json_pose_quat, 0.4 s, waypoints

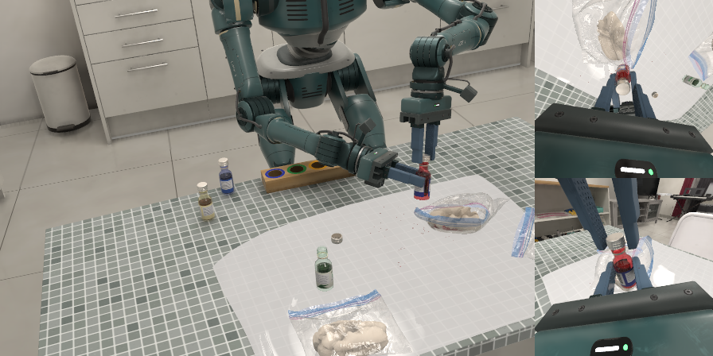R 613 69 98, 65 74 -16, 75 -60 26, 30. L 604 77 147, 23 -14 -96, 49 -84 24, 33. Base. Camera 1654 -372 745, -87 10 -48, 18 98 -11
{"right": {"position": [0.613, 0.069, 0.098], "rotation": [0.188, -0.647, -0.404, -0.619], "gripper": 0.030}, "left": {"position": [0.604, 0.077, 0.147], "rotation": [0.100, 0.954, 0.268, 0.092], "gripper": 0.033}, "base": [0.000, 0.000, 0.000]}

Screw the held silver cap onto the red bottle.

{"right": {"position": [0.613, 0.069, 0.099], "gripper": 0.000}, "left": {"position": [0.604, 0.078, 0.147], "rotation": [0.127, 0.771, 0.623, 0.047]}}
